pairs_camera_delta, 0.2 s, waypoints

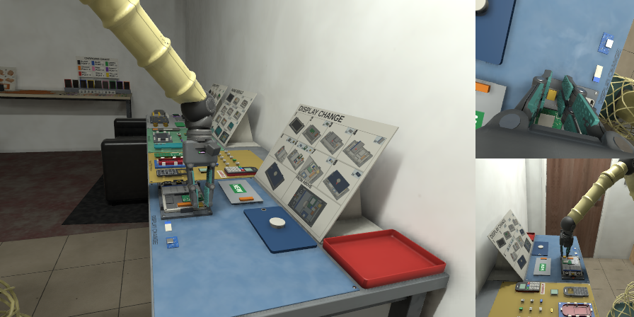R -92 101 726, 2 100 5, -95 4 -30, 22. Base. Camera 354, 5 -96 -29

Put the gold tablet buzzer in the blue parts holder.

position x=-1 y=+3 z=+0 rotation rx=+0.0 ry=+0.0 rz=-0.1
